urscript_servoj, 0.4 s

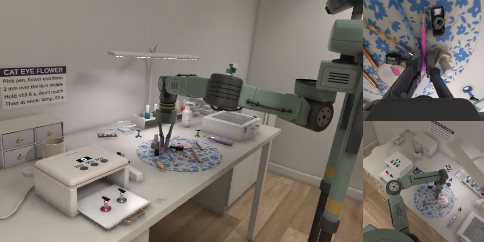R joints -54 102 97 98 -101 -82 -153, 748 53 29, 0 0 -100, 93 36 0, 8. Torso joints 579. Base. Camera 233 1060 458, 39 -88 -28, -90 -43 9
servoj([-0.9479, 1.7809, 1.6863, 1.7076, -1.7671, -1.4344, -2.6695])
rq_move(239)
set_torso([0.579])
set_base([0.000, 0.000, 0.0000])

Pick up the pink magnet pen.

servoj([-1.0131, 1.8839, 1.6301, 1.8318, -1.7800, -1.4930, -2.5363])
rq_move(243)
set_base([0.000, 0.000, 0.0001])
